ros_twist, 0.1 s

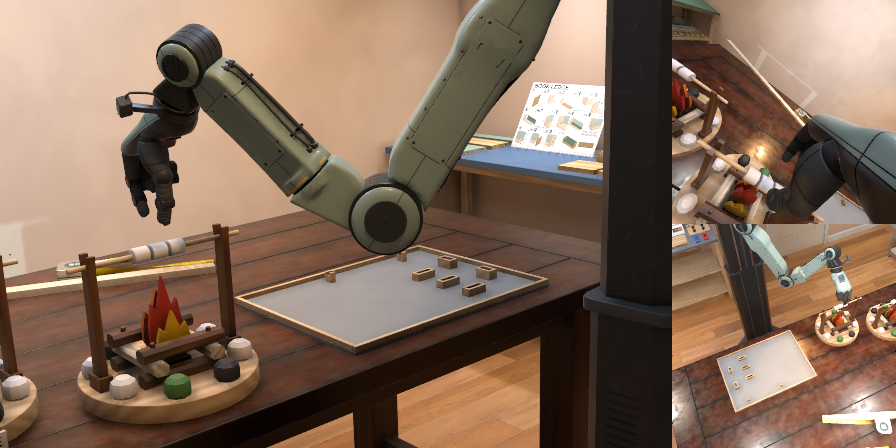R 552 316 1195, 0 -1 -100, 99 -13 0, 29, tips 19 23 149, 20 90 150, 8 52 89, -14 48 80. Base. Camera -618 1059 1504, 70 -67 -25, -70 -71 -5

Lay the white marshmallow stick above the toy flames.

twist: {linear: {x: 0.000, y: 0.001, z: 0.098}, angular: {x: 0.00, y: 0.00, z: 0.00}}
gripper: {position: 0.029}
thumb: {thumb_x: 0.000, thumb_y: 0.000, thumb_z: 0.000}
index: {index_x: 0.000, index_y: 0.000, index_z: 0.000}
middle: {middle_x: 0.000, middle_y: 0.000, middle_z: 0.000}
ring: {ring_x: 0.000, ring_y: 0.000, ring_z: 0.000}
cmd_vel: {linear: {x: 0.000, y: 0.000}, angular: {z: 0.00}}
